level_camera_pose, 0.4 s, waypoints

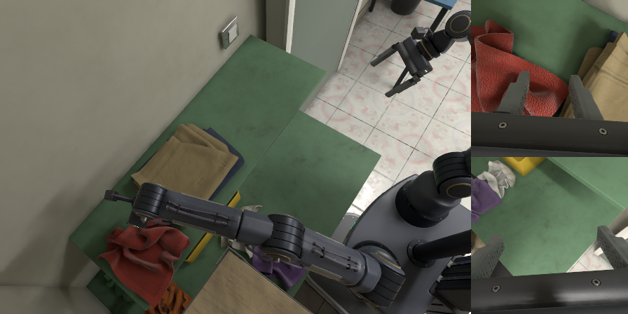R 377 815 601, -70 71 -13, -19 0 98, 110. L -372 864 219, -49 86 13, 26 0 97, 46. Base. Camera 2070, -9 91 40, 100 10 0
R594704400430571487481500598110 L407716305451586513526500597046 B500500500

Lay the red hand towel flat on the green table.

L403725304450586515528500596046
